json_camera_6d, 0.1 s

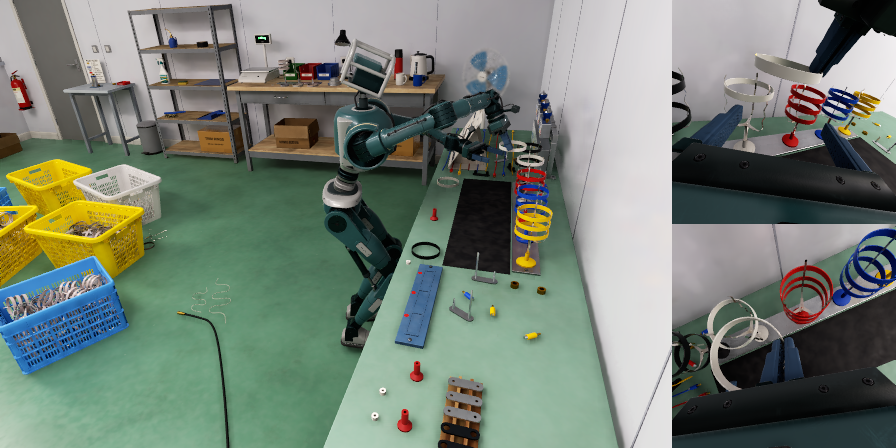R 694 -308 1765, 46 87 16, -52 41 -75, 4. L 671 -288 1878, 69 38 -61, -72 35 -60, 110. Base. Camera 887, -6 -88 -47
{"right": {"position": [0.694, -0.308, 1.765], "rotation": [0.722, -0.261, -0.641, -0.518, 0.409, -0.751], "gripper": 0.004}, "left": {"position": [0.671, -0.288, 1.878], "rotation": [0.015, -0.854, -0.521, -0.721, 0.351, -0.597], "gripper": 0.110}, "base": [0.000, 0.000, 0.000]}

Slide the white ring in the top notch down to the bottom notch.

{"right": {"position": [0.694, -0.307, 1.765], "rotation": [0.722, -0.261, -0.641, -0.518, 0.410, -0.750], "gripper": 0.000}, "left": {"position": [0.671, -0.287, 1.877], "rotation": [0.015, -0.853, -0.521, -0.721, 0.352, -0.597], "gripper": 0.110}, "base": [0.006, 0.019, 0.011]}
